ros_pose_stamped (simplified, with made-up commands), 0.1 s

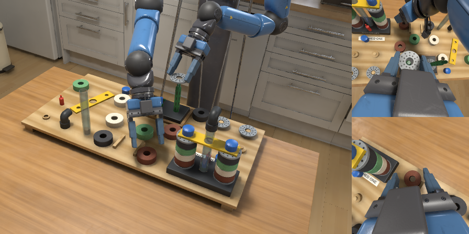R 656 69 100, 49 41 -76, 64 -77 0, 67. L 423 56 198, 69 -12 -72, -18 -98 -1, 55. Base. Camera 1306 383 741, -75 -27 -60, -40 91 8
right_pose: {position: {x: 0.6559, y: 0.0686, z: 0.1004}, orientation: {x: -0.883, y: -0.320, z: -0.322, w: 0.118}}
right_gripper: {position: 0.0665}
left_pose: {position: {x: 0.4233, y: 0.0560, z: 0.1984}, orientation: {x: 0.922, y: -0.084, z: 0.376, w: 0.030}}
left_gripper: {position: 0.0545}
base: {forward: 0.0000, left: 0.0000, turn_left: 0.000}

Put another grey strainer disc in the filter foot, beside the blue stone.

right_pose: {position: {x: 0.6556, y: 0.0686, z: 0.1003}, orientation: {x: -0.883, y: -0.320, z: -0.322, w: 0.118}}
left_pose: {position: {x: 0.4214, y: 0.0569, z: 0.1901}, orientation: {x: 0.922, y: -0.084, z: 0.376, w: 0.030}}
left_gripper: {position: 0.0516}
base: {forward: 0.0000, left: 0.0002, turn_left: 0.000}
